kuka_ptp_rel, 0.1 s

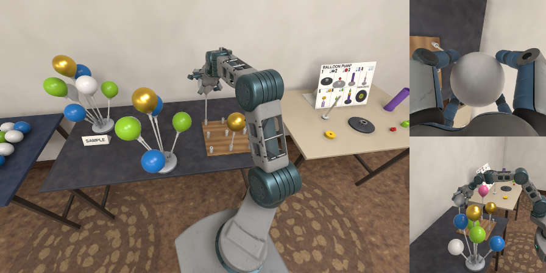R joints 53 -55 31 74 8 35 43, 776 -153 1074, 64 -9 -76, 49 -72 49, 94, tips 0 -57 158, 56 0 157, 0 55 157, -55 0 157. Torso joints 594. Base. Camera 14 136 1564, 62 -23 -75, -34 -94 0

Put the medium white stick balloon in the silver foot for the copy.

GRIP(75.0)
SET_thumb({thumb_x 0.0, thumb_y 9.6, thumb_z -1.9})
SET_index({index_x -18.8, index_y 0.0, index_z -3.5})
SET_middle({middle_x 0.0, middle_y -18.9, middle_z -3.5})
SET_ring({ring_x 18.6, ring_y 0.0, ring_z -3.5})
